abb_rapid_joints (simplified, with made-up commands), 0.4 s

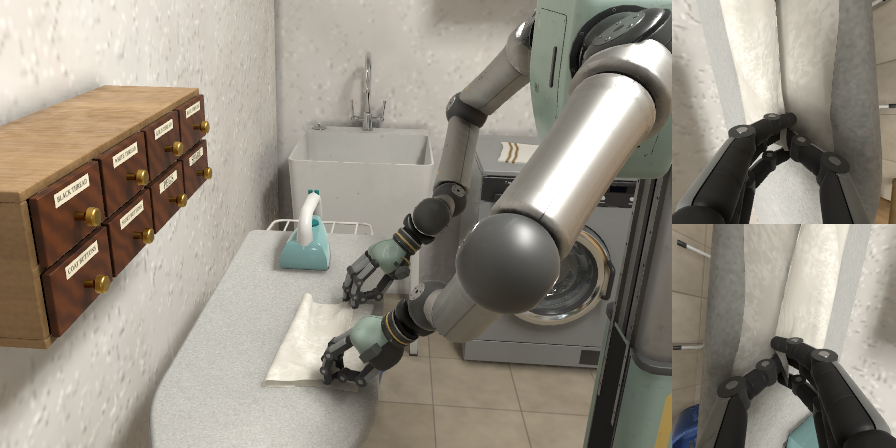R joints 33 50 -98 115 27 -49 56, 444 -124 908, 66 23 -71, 67 24 70, 0, tips 0 -7 145, 23 -5 145, 0 9 150, -23 -3 144. L joints 52 50 -119 114 27 -48 70, 455 144 906, 66 -24 -71, -67 24 -70, 0, tips 0 6 145, 23 4 144, 0 -10 149, -23 3 144. Torso joints 924. Camera 370 1085 1546, 8 -93 -37, -100 -10 1
T_ROB_R: MoveAbsJ [33.1,50.3,-98.4,115.2,26.9,-49.0,56.4], v10, fine, tool0;
T_ROB_R: g_MoveTo 0.0;
T_ROB_R: Set_thumb [0.0,-6.9,145.0];
T_ROB_R: Set_index [23.0,-4.9,144.6];
T_ROB_R: Set_middle [0.0,8.8,149.6];
T_ROB_R: Set_ring [-23.0,-2.9,144.4];
T_ROB_L: MoveAbsJ [51.6,50.0,-119.2,113.9,27.4,-47.8,69.6], v10, fine, tool0;
T_ROB_L: g_MoveTo 0.0;
T_ROB_L: Set_thumb [0.0,5.6,144.9];
T_ROB_L: Set_index [23.0,4.2,144.2];
T_ROB_L: Set_middle [0.0,-10.2,149.1];
T_ROB_L: Set_ring [-23.0,3.2,144.3];
Set_torso [924.3];

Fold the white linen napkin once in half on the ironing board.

T_ROB_R: MoveAbsJ [33.3,50.1,-101.0,115.8,30.8,-49.1,54.4], v30, fine, tool0;
T_ROB_R: Set_thumb [0.0,2.8,140.5];
T_ROB_R: Set_index [23.0,-5.4,143.8];
T_ROB_R: Set_middle [0.0,-4.6,143.9];
T_ROB_R: Set_ring [-23.0,-3.4,144.8];
T_ROB_L: MoveAbsJ [50.5,50.1,-120.4,114.7,31.6,-47.8,66.5], v30, fine, tool0;
T_ROB_L: Set_thumb [0.0,-5.0,139.7];
T_ROB_L: Set_index [23.0,3.8,143.7];
T_ROB_L: Set_middle [0.0,2.9,144.1];
T_ROB_L: Set_ring [-23.0,3.4,143.9];
